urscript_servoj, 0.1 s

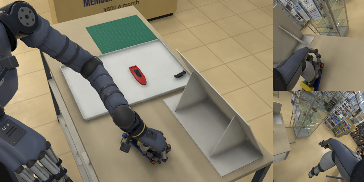R joints 112 52 -75 118 84 -97 65, 472 -189 468, 0 0 -100, 100 0 0, 96, tips 15 -12 123, 21 106 124, 4 106 125, -13 107 122, -28 104 102. L joints 29 28 -43 97 9 -80 60, 571 193 44, 0 0 -100, -95 -31 0, 0, tips 12 -37 106, 25 -54 107, 7 -45 70, -10 -42 63, -21 -40 56. Torso joints 735. Base. Camera 789 -417 1010, -30 65 -70, 91 42 0
servoj([1.9598, 0.9079, -1.3063, 2.0612, 1.4603, -1.6985, 1.1264]) # right
rq_move(0) # right
set_thumb([0.015, -0.012, 0.123]) # right
set_index([0.021, 0.106, 0.124]) # right
set_middle([0.004, 0.106, 0.125]) # right
set_ring([-0.013, 0.107, 0.122]) # right
set_little([-0.028, 0.104, 0.102]) # right
servoj([0.5139, 0.4973, -0.7560, 1.6885, 0.1512, -1.4010, 1.0434]) # left
rq_move(255) # left
set_thumb([0.012, -0.037, 0.106]) # left
set_index([0.025, -0.054, 0.107]) # left
set_middle([0.007, -0.045, 0.070]) # left
set_ring([-0.010, -0.042, 0.063]) # left
set_little([-0.021, -0.040, 0.056]) # left
set_torso([0.735])
set_base([0.000, 0.000, 0.0000])

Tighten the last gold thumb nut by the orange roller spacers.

servoj([0.5141, 0.4979, -0.7553, 1.6877, 0.1524, -1.3998, 1.0426]) # left
rq_move(254) # left
set_thumb([0.009, -0.036, 0.106]) # left
set_index([0.027, -0.056, 0.107]) # left
set_middle([0.007, -0.045, 0.069]) # left
set_ring([-0.010, -0.042, 0.062]) # left
set_little([-0.022, -0.040, 0.056]) # left
set_base([0.000, 0.000, 0.0005])
